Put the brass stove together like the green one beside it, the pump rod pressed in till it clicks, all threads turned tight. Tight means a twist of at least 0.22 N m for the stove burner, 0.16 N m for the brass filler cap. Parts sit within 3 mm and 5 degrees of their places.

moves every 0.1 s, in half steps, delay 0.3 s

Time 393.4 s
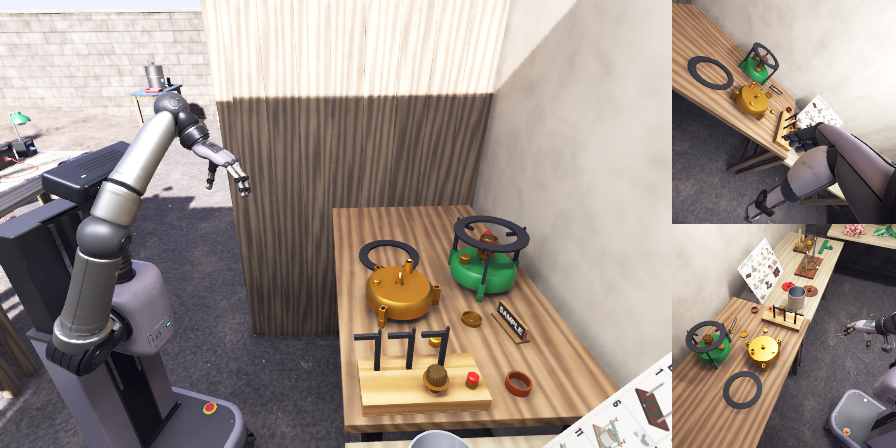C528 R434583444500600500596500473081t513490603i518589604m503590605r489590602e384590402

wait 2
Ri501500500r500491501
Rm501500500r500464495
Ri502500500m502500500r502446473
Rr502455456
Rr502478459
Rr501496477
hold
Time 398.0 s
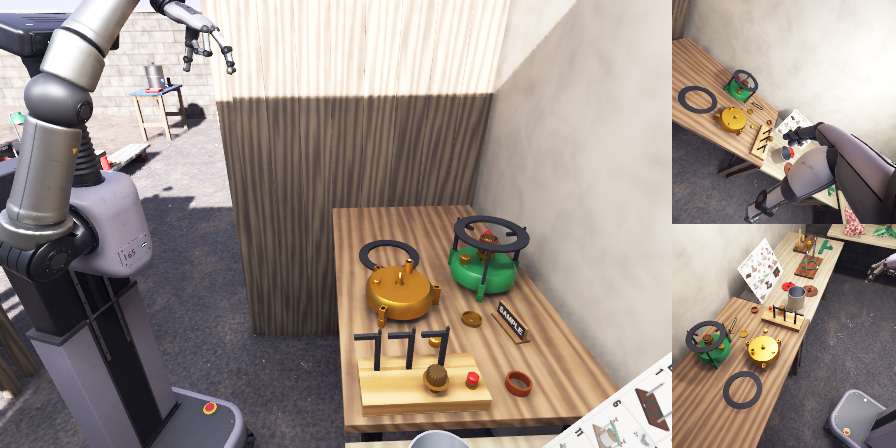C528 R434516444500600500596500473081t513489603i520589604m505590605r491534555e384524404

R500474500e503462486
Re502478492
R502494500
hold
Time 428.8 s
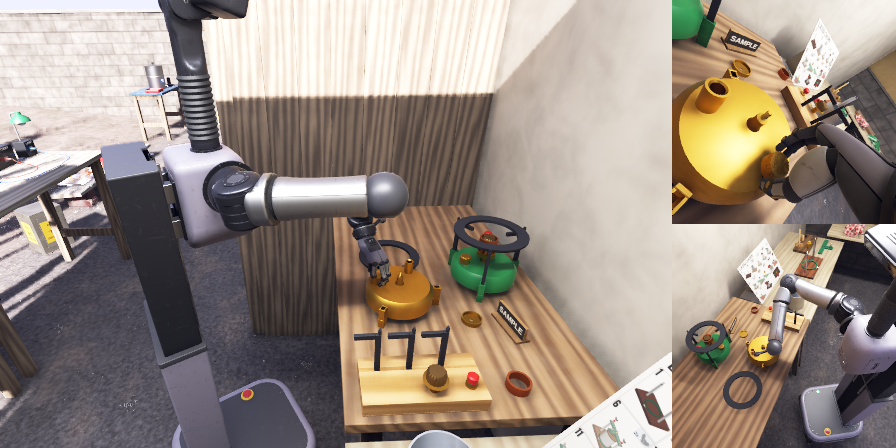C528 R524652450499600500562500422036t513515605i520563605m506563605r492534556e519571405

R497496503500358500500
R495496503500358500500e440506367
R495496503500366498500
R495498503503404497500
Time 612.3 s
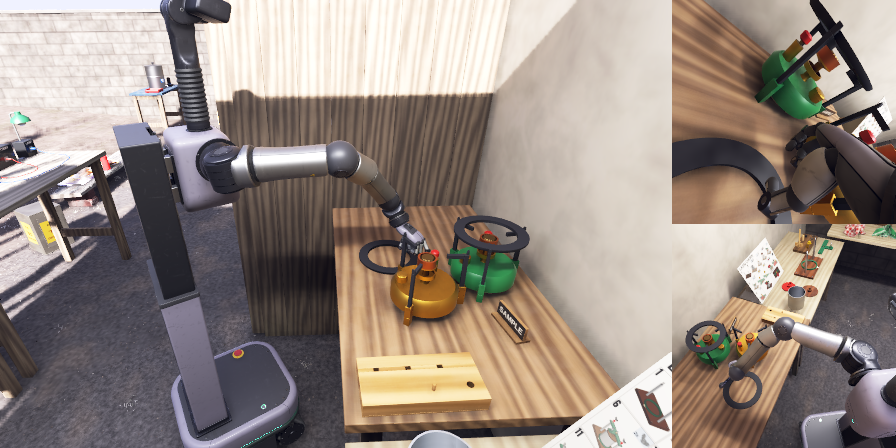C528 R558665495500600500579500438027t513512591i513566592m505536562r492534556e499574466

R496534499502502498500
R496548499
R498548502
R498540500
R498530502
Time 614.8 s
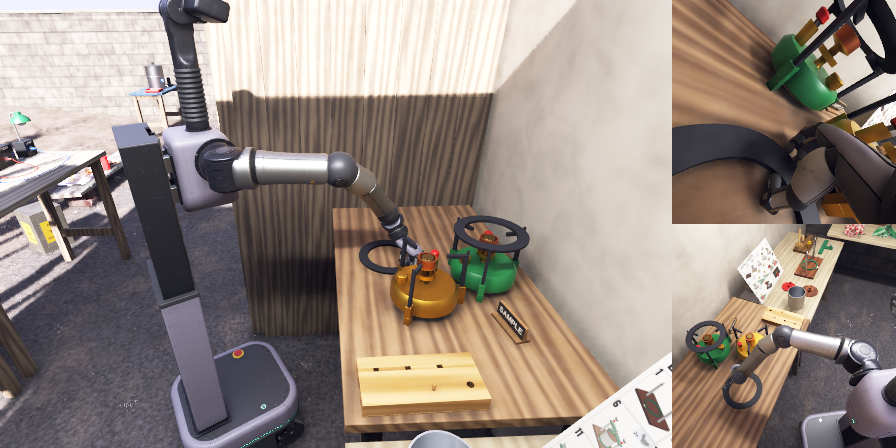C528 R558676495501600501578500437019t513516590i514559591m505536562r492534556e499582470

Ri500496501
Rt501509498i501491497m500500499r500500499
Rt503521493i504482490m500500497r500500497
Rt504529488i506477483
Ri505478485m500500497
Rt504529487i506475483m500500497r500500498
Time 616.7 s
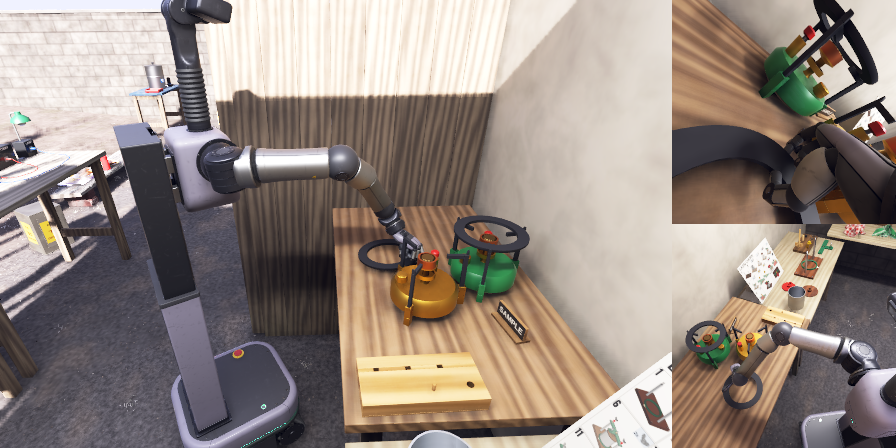C528 R557667496511599492577486438013t513521592i515555591m505538553r492535548e499574471

R463422529467500458500
R458426532467500458500
R453428535467500458500
R448432540466500460500
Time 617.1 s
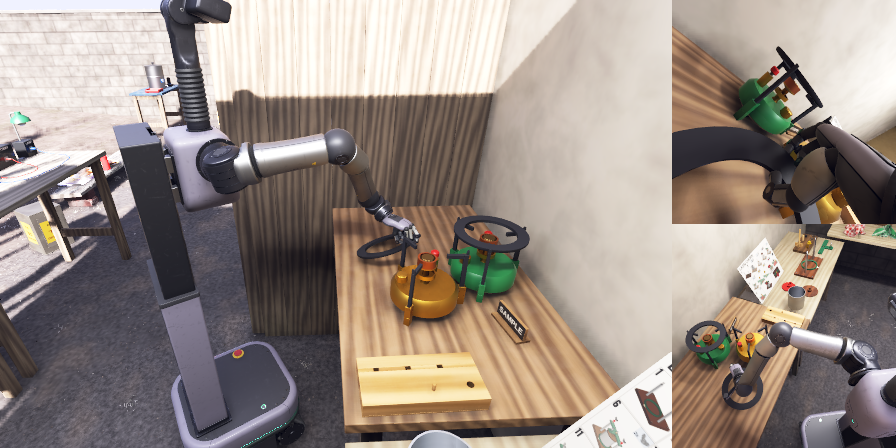C528 R553653499534590474571457444013t513521592i515555591m505538553r492536547e497568479

R438434548466502460500
R433436552468502460500e457494593
R434430549471502465500t504526482i506473481r500501500e446480594
R445422535476502470500e440462585
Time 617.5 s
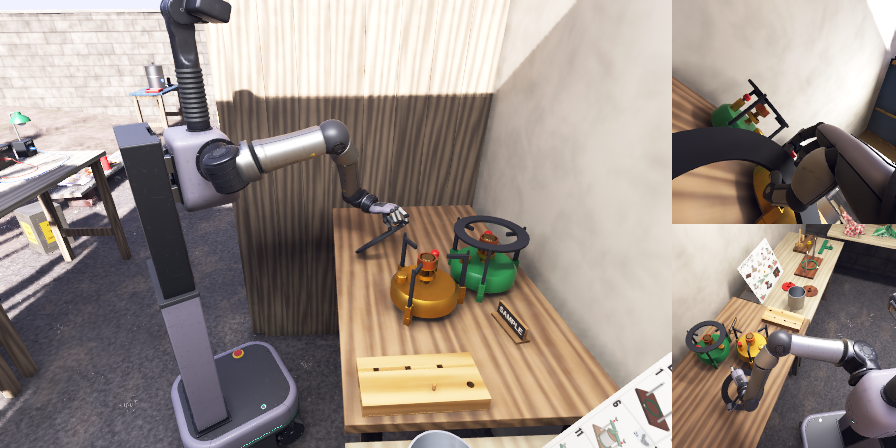C528 R546641504553573458557432454013t513521592i515555591m505538553r492536547e493565491

R472412498486506480500e443436555
R499404459494512490500i506474483e457420517
R518402428498518498500e476414478
R526406414500520500500e490418453
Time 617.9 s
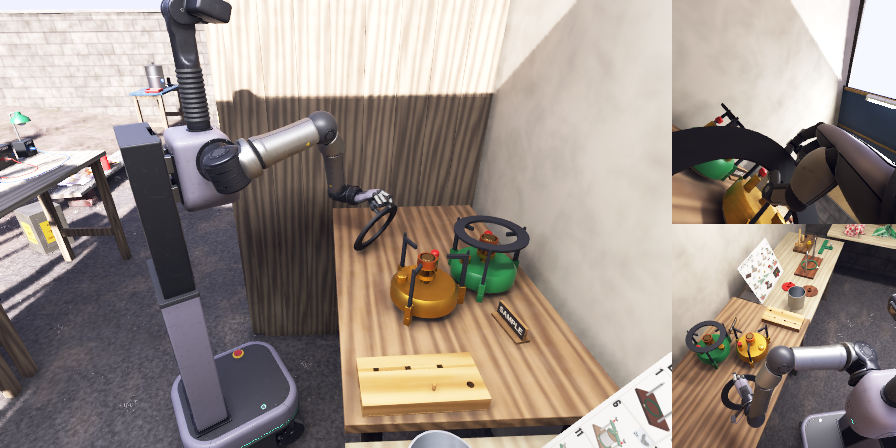C528 R537629510565555448543417465013t516521592i515555590m505538553r492536547e484560505

R529412410502520502500
R529414410502520502500
R529414410502520502500
R527416408500520500500
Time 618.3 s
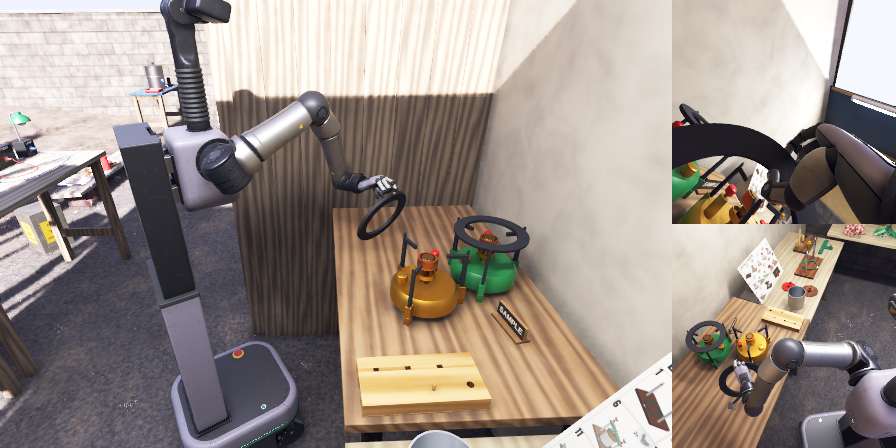C528 R541613497560554441538416462013t516521593i515555590m505538553r492537547e481547500

R527418406500520500500
R530420404500520500500
R530422404502522500500t501527481i506474484
R529426406502520500500
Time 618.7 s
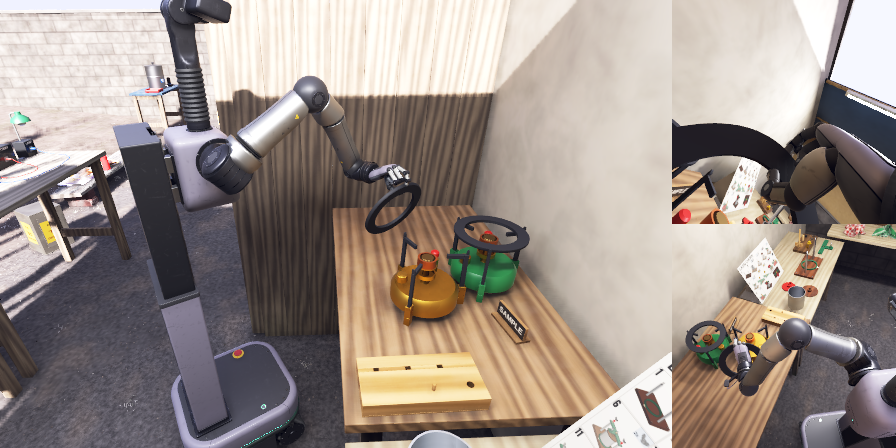C528 R547600481552554434534416458013t516521593i515555590m505538553r492537547e480537489

R526434414502520500500
R524442421500518500500
R519460433500516500500
R517478444500512498500t501527480
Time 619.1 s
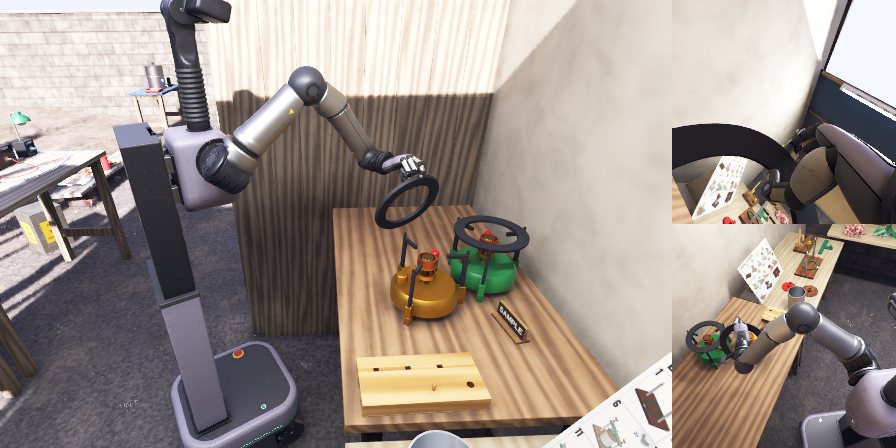C528 R552588465544555429528416453013t516521593i515555590m505538553r492537547e479532479

R508500465
R502512484
R498512498
R497506503502500500500
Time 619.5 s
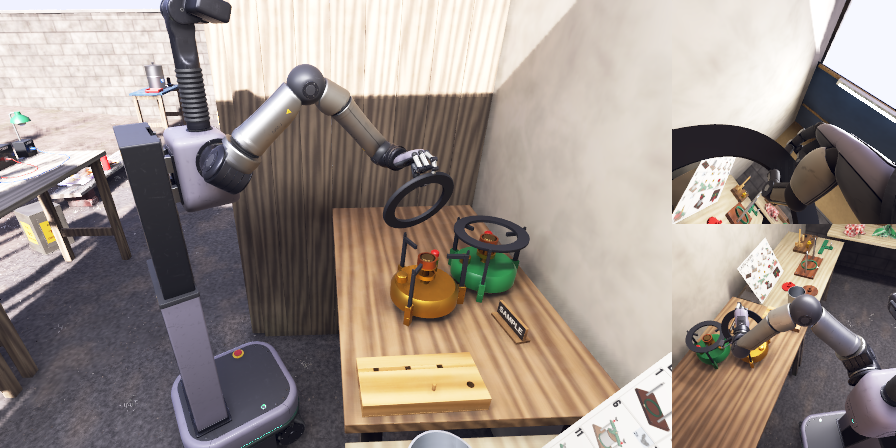C528 R556584454539554425524416452013t515521593i515555591m505538553r492537547e480532475

R495500503
hold
hold
hold
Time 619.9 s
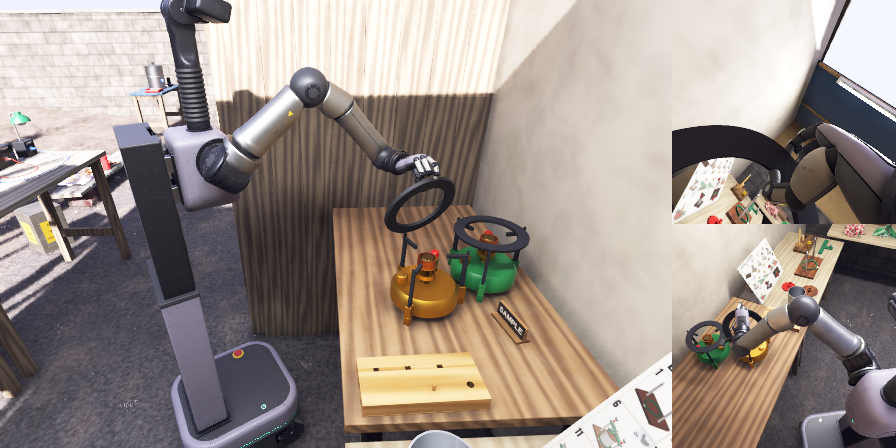C528 R556586454538554425524416451013t515521593i515555591m505538553r492537547e481533475

hold
hold
hold
R494494501
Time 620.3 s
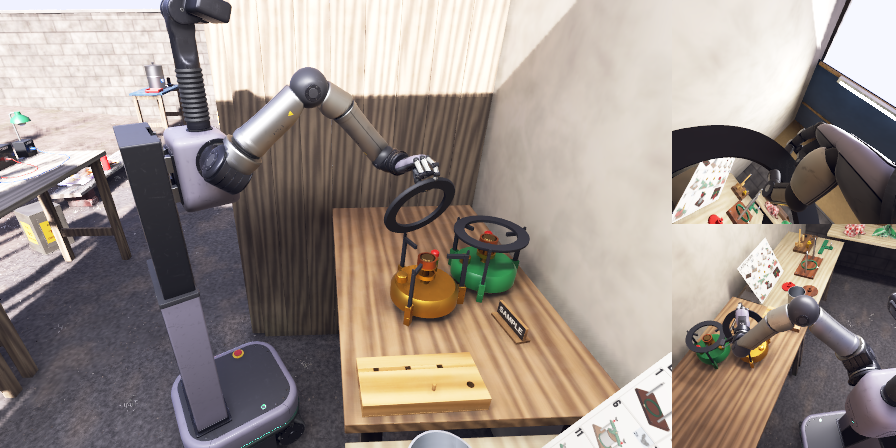C528 R556587454538554425524416451013t515521593i515555591m505538553r492537547e481533475

Rt501526479
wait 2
R497506503502496500500
R500520502504490501500
R506534491512490503500
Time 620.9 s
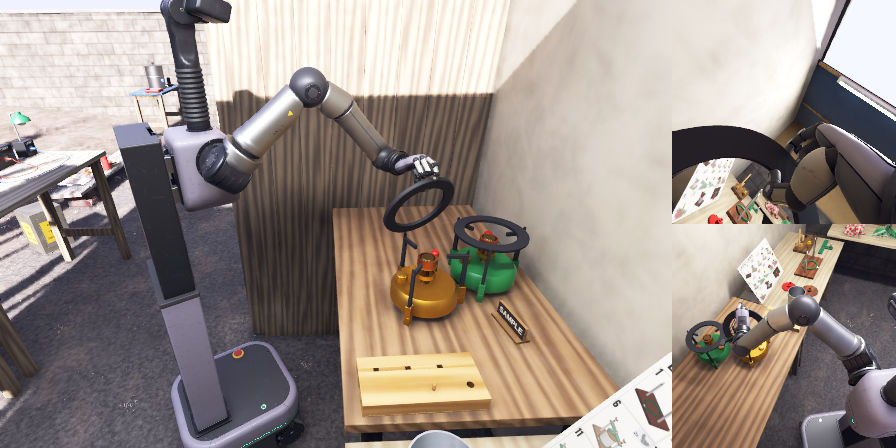C528 R556586454538554425524416451012t514522592i514555591m505538553r492537547e481533475

R512540476519492506500
R517540459528496512500
R522540448535498518500
R525542444541500519500
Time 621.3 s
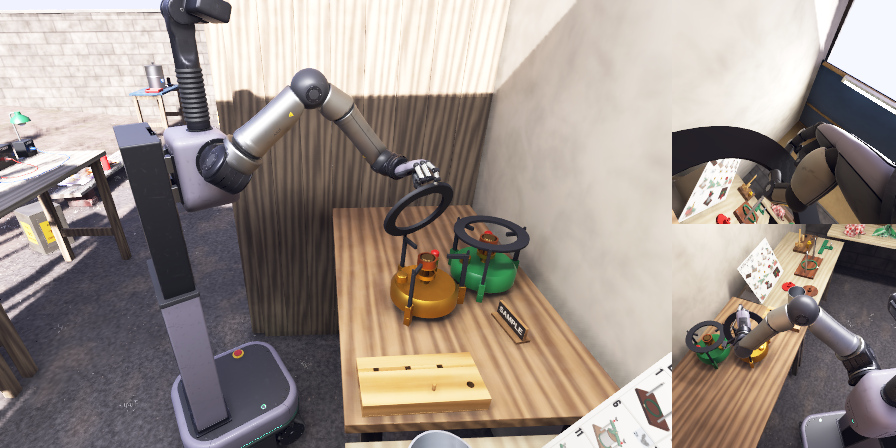C528 R557592453541558430528419449012t514522593i514556591m505538553r492537547e482534473

R523546446544500522500
R522550450544500522500
R521554453542500522500
R517560459543500520500
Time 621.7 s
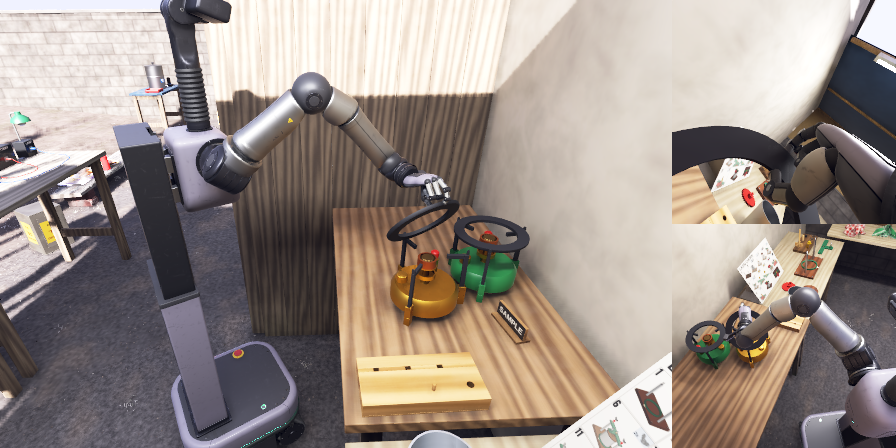C528 R561600444534576444536435433012t514522592i514556591m505538553r492537547e483535461

R517564463541500519500
R513564470541500519500
R510562476537500519500
R506554481531500515500
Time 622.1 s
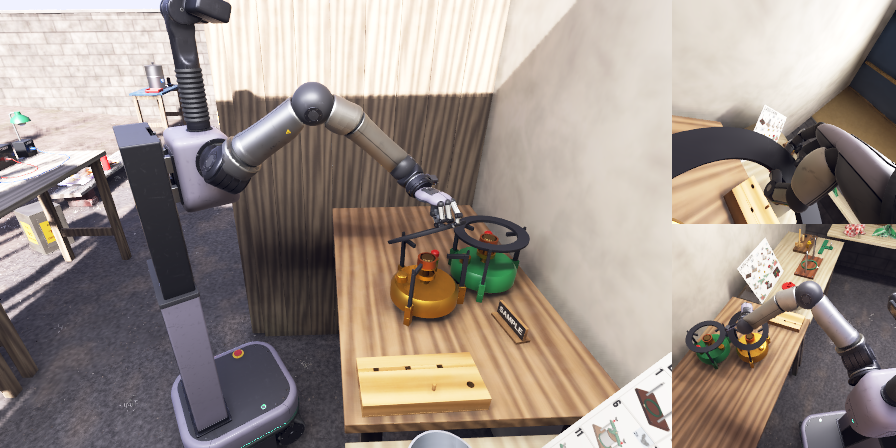C528 R565611437524591465542458420012t513523592i514557592m505538553r492537547e485539450

R503546486526500512500
R502534492521500509500
R499524496515500507500
R498512498t502524480i506471481
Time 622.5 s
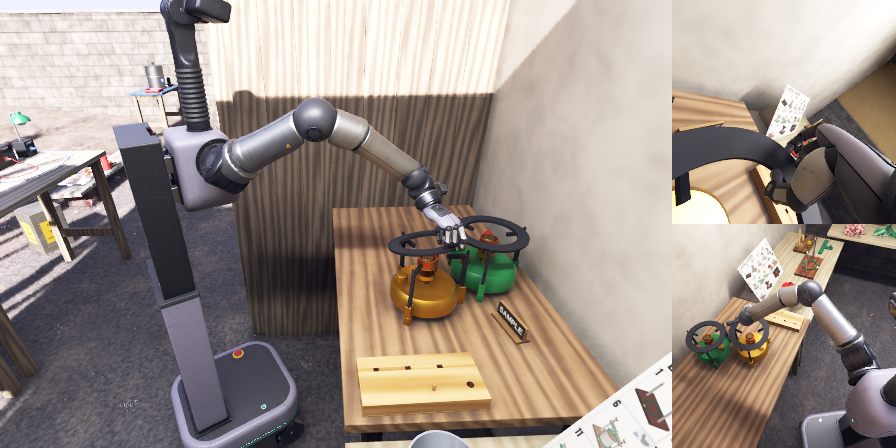C528 R567622433514598483545479413012t513523592i514557592m505538553r492537547e486546442

R498504500
R498498502502500500500
hold
hold
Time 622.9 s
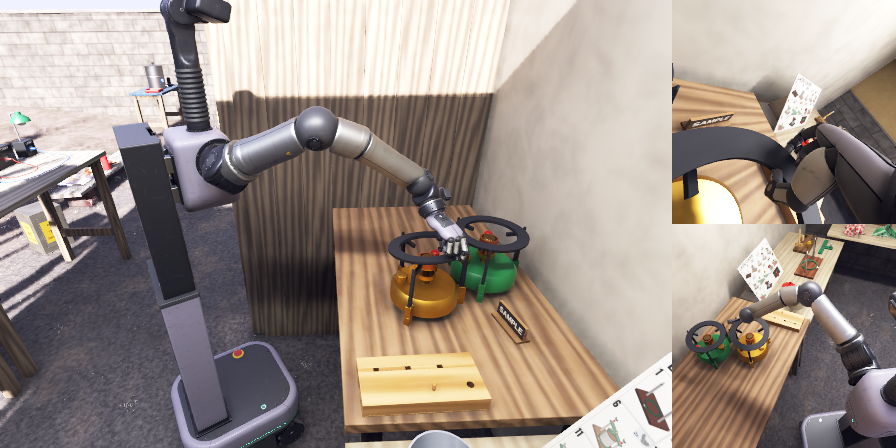C528 R567626433511599490546486412012t513523592i515557592m505538553r492537547e487548440

R496496501498498500500
hold
hold
hold
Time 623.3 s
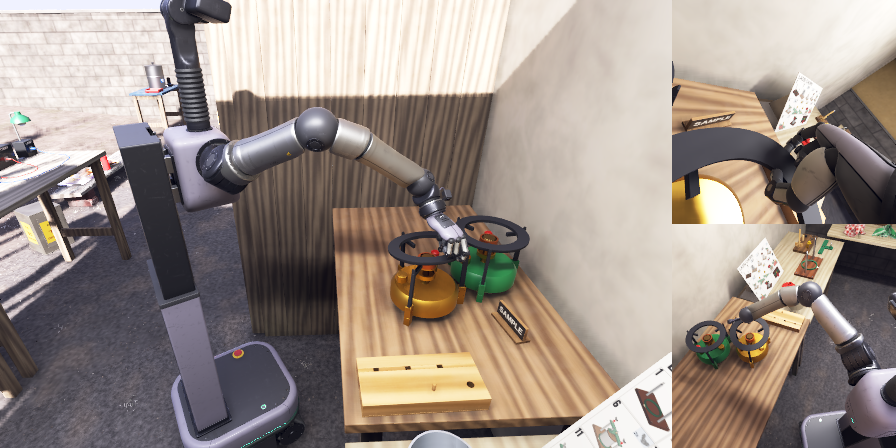C528 R567626433511599491546487412012t513523592i515557592m505538553r492537547e487548440

R501498504500496500500
R507500506502494502500
R510502508503490503500
R510502508503490503500
R506500508
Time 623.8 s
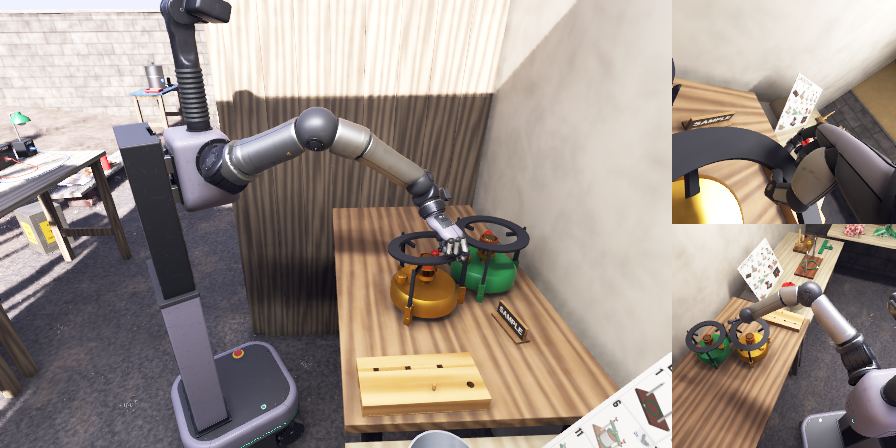C528 R567626433511599490547486413012t513523592i515557592m505538553r492537547e487549440

R501498504
R498498502500498500500
hold
hold
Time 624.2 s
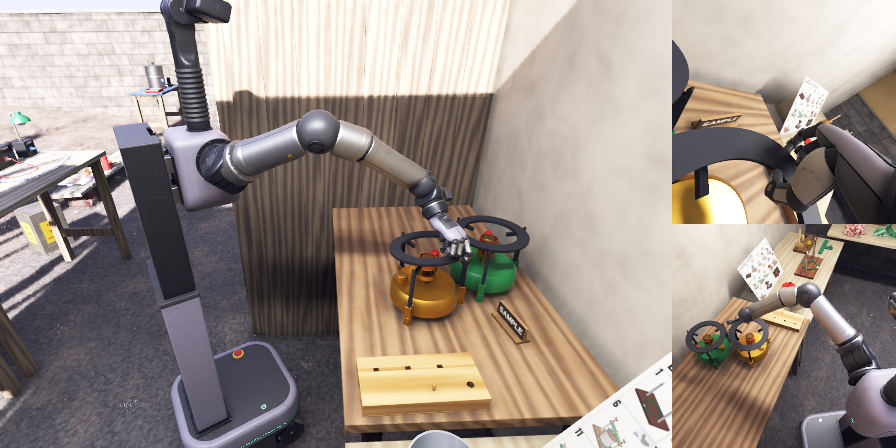C528 R569627434510599493551489415012t513523592i515557592m505538553r492537547e488550440

hold
R500506502505498505500
R502516502510498510500
R502526500513498513500
R500528498516498512500
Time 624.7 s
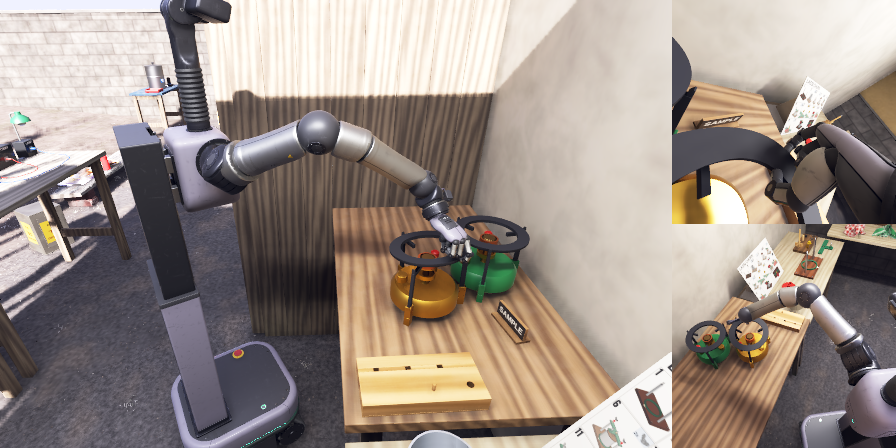C528 R569628434509599493551490415012t513523592i515557592m505538553r492537547e488550440

R498526498514498509500
R498518500510498508500
R498510502
R496502501503500503500
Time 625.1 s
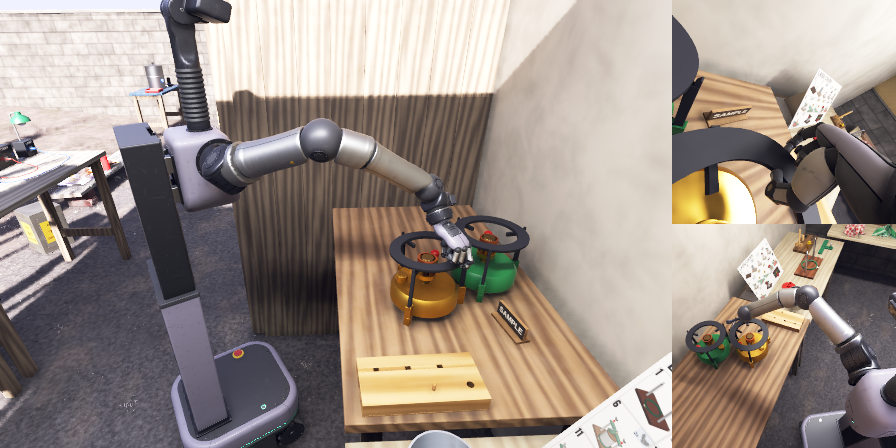C528 R570633434502600502552501415012t513523592i515557592m505538553r492537547e489555438

hold
R496496501
hold
hold
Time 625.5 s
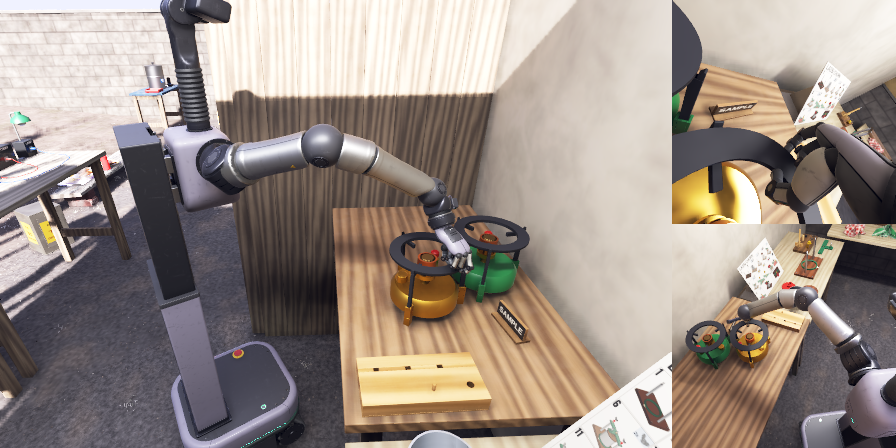C528 R570635434499600505552505415012t513523592i515557592m505538553r492537547e490557438

R498498502t501516492i503482493
Rt501500500i500499500
Rt500498500i499501500
Rt499497499i496503499
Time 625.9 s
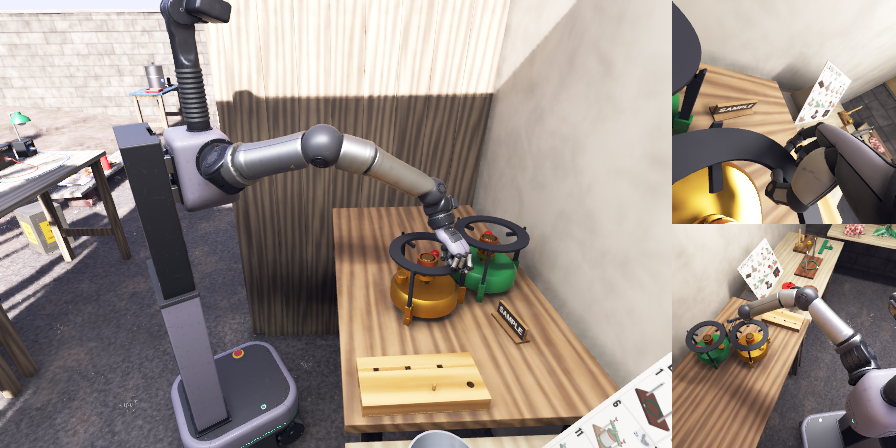C528 R570635434500600505552505415012t513523592i516557593m505538553r492537547e490557438

Rt499497499i498503499
Rt499493499i498507499m500499502r500499502
Rt500489499i498509499m500500505r500499504
Rt500492499i499506499m500500505r500499504
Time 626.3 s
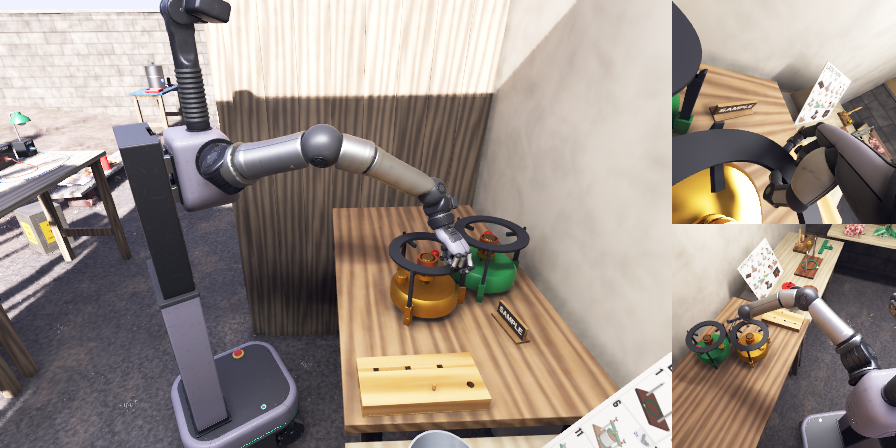C528 R570635434500600505552505415017t512520592i515560592m505538553r492537547e490557438

Rt501496499m500500505r500499505
Rt501500500m500500505r500499504
Ri500499500m500499504r500499504
hold
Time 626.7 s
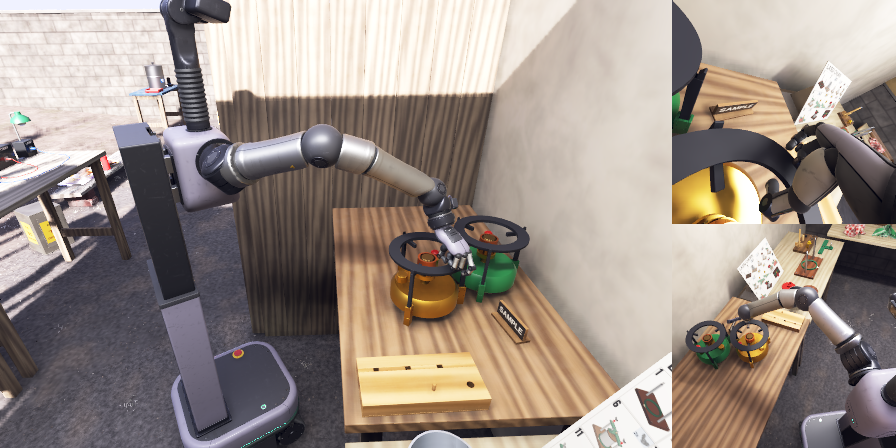C528 R570635434500600505552505415029t512511591i513568591m505537558r492535551e490557438

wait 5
R500498502
hold
hold
hold
R498476500
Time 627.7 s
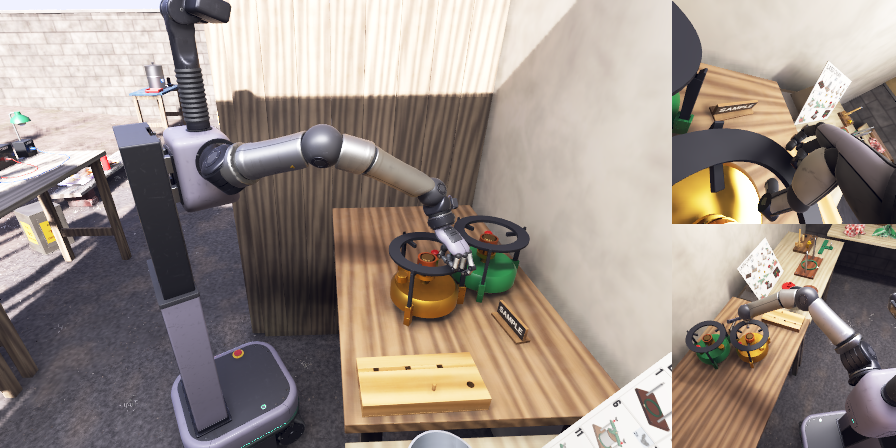C528 R570635434500600505552505415028t513511591i513567591m505536562r492534555e490557438

R498454500
R498428502498500500500
R495414503494500499500
R497412503
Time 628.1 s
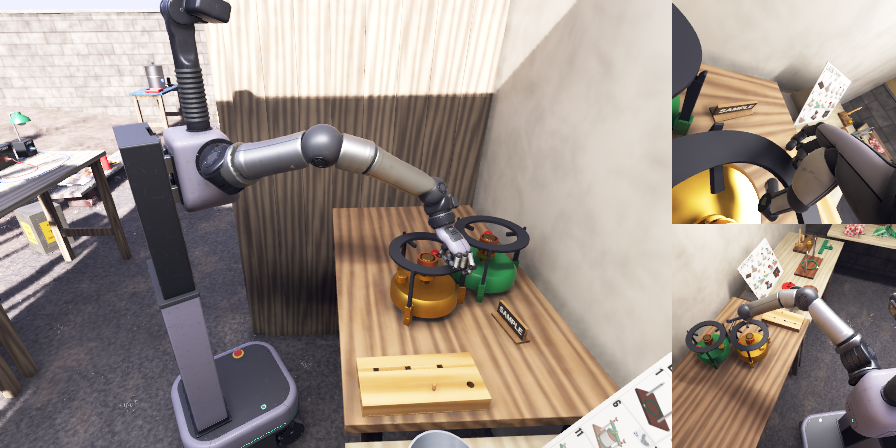C528 R570632434500600505552505415028t513511591i513567591m505536562r492534555e489556438

R498422502494500501500
R498438500494500501500
R498454500
R498470502
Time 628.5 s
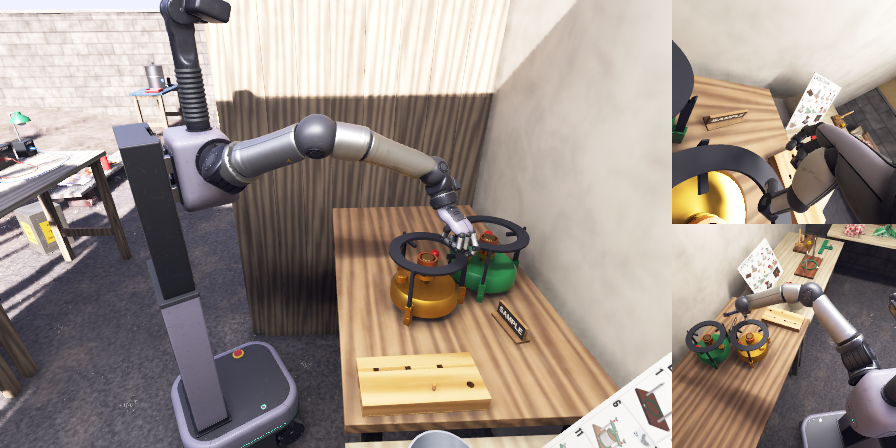C528 R570618435500600502552502415028t513511591i513567591m505536562r492534555e486550437

hold
hold
hold
hold
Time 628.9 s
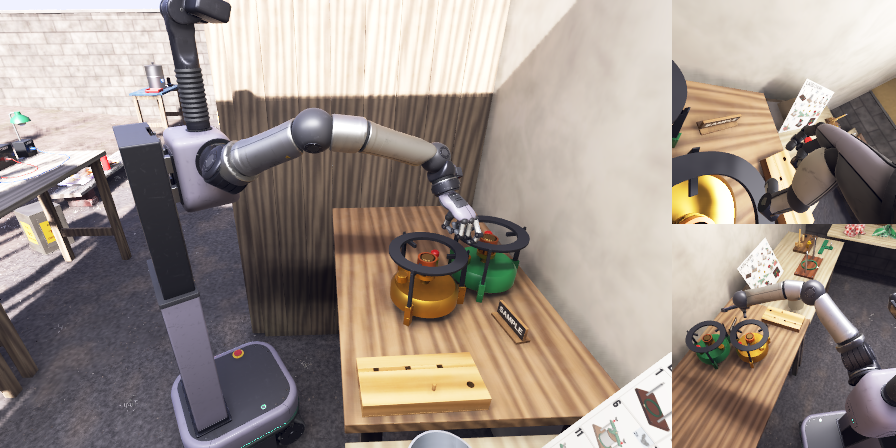C528 R570612434500600500552501415028t513511591i513567591m505536562r492534555e485548437

hold
hold
hold
hold
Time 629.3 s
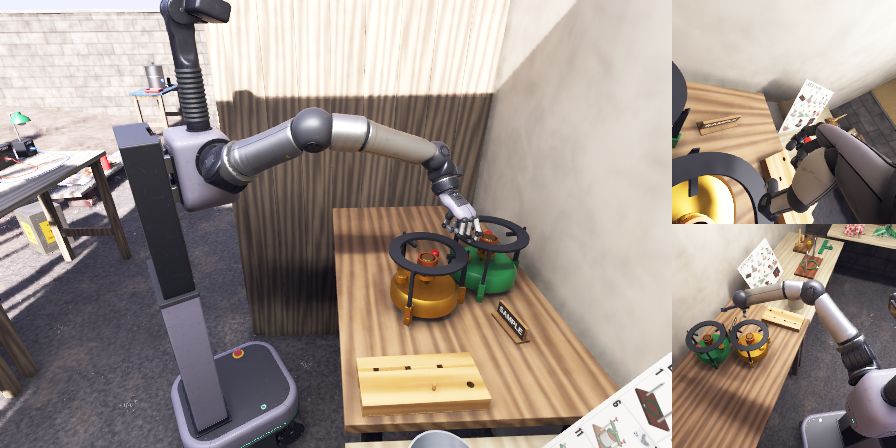C528 R570612434500600500552501415028t513511591i513567591m505536562r492534555e485548437

hold
hold
hold
hold
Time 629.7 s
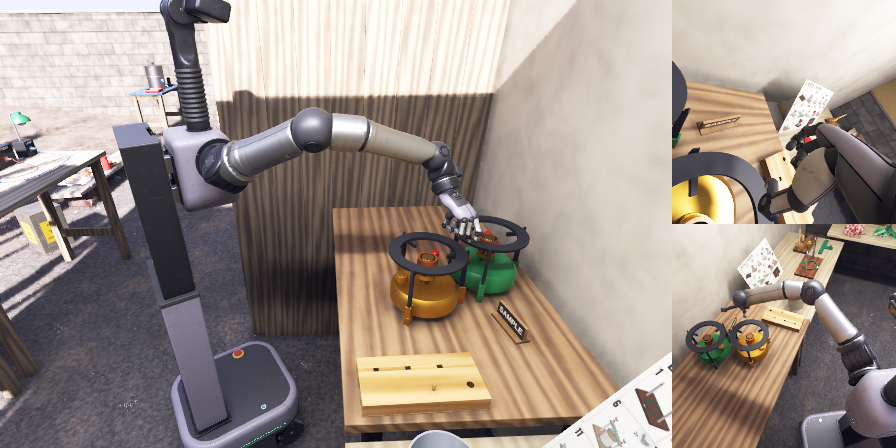C528 R570612434500600500552500415028t513511591i513567591m505536562r492534555e485548437

done
